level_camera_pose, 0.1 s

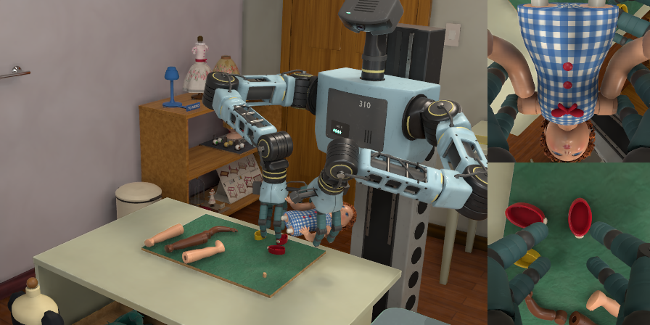R 88 666 1428, 1 100 1, -22 1 -97, 35, tips 19 -25 131, 19 26 131, -19 25 131, -19 -26 131. L 176 582 1302, -15 84 52, -33 -54 77, 95, tips 19 55 131, 19 -57 131, -19 -54 131, -19 53 131. Base. Camera 733, 1 32 95, 100 -2 0
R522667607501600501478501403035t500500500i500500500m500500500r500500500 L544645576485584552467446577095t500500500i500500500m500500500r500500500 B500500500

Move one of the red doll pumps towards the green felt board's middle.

R519664612503600502457503410034i500499500 L545647576494588548465453581080t500465499i500555493m500553492r500447491
